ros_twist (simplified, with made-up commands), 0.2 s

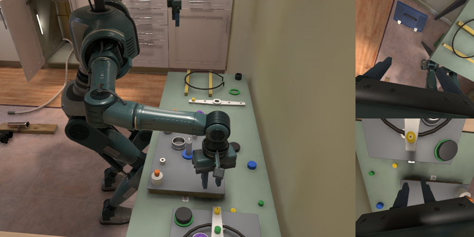R 329 -642 105, 0 1 -100, -100 -7 0, 30. L 387 402 249, 0 0 -100, 0 -100 0, 110. Base. Camera 145 -1172 741, 13 80 -59, 99 -16 0

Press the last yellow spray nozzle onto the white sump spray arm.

right_twist: {linear: {x: 0.170, y: -0.100, z: -0.037}, angular: {x: -0.01, y: 0.03, z: -0.55}}
right_gripper: {position: 0.030}
left_twist: {linear: {x: 0.000, y: 0.000, z: 0.000}, angular: {x: 0.00, y: 0.00, z: 0.00}}
left_gripper: {position: 0.110}
cmd_vel: {linear: {x: 0.000, y: 0.000}, angular: {z: 0.00}}
